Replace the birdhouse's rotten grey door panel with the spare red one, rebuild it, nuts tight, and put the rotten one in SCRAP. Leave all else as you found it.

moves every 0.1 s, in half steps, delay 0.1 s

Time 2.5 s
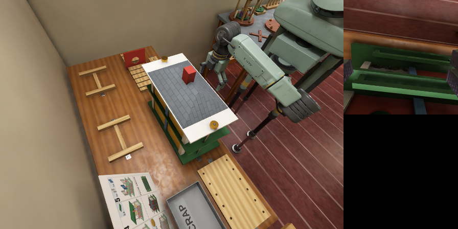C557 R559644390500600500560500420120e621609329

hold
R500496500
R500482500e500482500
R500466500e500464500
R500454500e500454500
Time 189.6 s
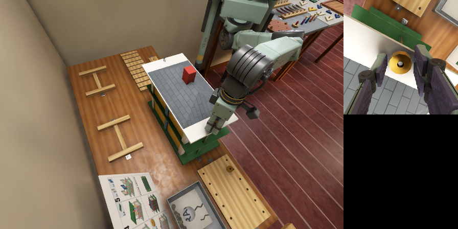C557 R547618314501600500465501406037e607581376

R500500500500398500486
R500500500500432500500
R500500500500472500500
R500502500500494500500
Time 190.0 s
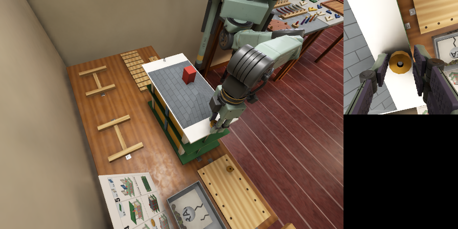C557 R547618314500600500524500403029e607580376

hold
hold
R502500499500500500494
hold
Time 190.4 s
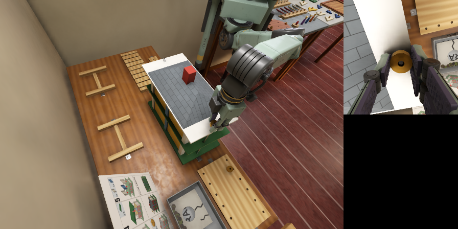C557 R547618314500600500526500403028e607580376

hold
R502500499500548500500
R501500497500594500500
R501500497500610500500
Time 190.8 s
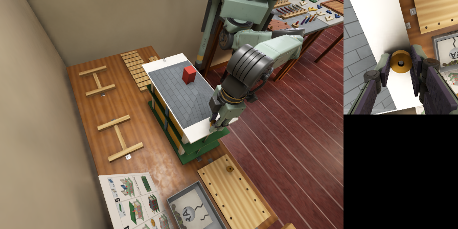C557 R547618314500600500512500401027e608581376

R501500497500610500500
R501500497500610500500
R501500497500612500500
R501500497500610500500
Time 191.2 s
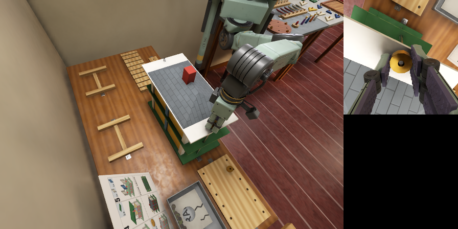C557 R547618314500600500428500431027e608585374

R501500497500612500500
R501500497500610500500
R501500497500612500500
R499500498500614500500
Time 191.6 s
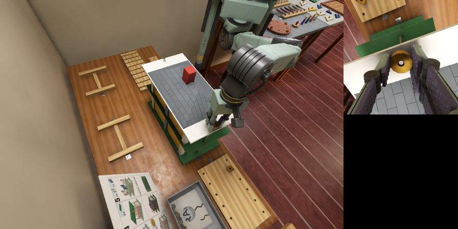C557 R547618314500600500400500496027e608587373

R499500498500612500500
R499500498500612500500
R499500498500610500500
R499500498500612500500
